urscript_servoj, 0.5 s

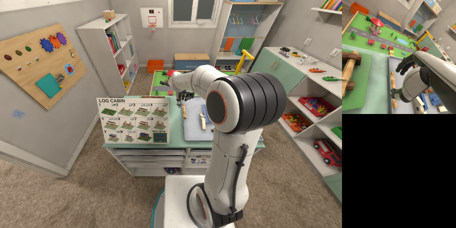R joints -14 13 108 -54 43 63, 668 74 112, 2 0 -100, 87 -49 1, 63, tips 21 24 177, 34 108 178, 9 109 178, -14 57 94, -30 55 84. Torso joints 427. Base. Head 0 48. Camera 20 157 692, 67 0 -74, 0 -100 0
servoj([-0.2452, 0.2342, 1.8853, -0.9500, 0.7543, 1.0981])
rq_move(137)
set_thumb([0.021, 0.024, 0.177])
set_index([0.034, 0.108, 0.178])
set_middle([0.009, 0.109, 0.178])
set_ring([-0.014, 0.057, 0.094])
set_little([-0.030, 0.055, 0.084])
set_torso([0.427])
set_base([0.000, 0.000, 0.0000])
set_head([0.0008, 0.8366])

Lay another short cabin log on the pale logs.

servoj([-0.1213, 0.0766, 2.1006, -1.0256, 0.7997, 1.2347])
set_ring([-0.014, 0.057, 0.093])
set_little([-0.030, 0.056, 0.084])
set_base([0.000, 0.000, 0.0001])
set_head([-0.0013, 0.8361])
